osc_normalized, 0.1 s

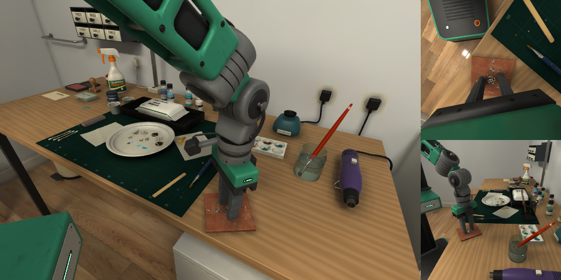R 467 207 20, 0 0 -100, -10 99 0, 34. Camera 327 -92 405, 25 81 -53, 96 -28 2

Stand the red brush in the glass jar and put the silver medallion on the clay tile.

[-0.009, -0.004, 0.076, 0.000, 0.000, 0.000, 0.38]
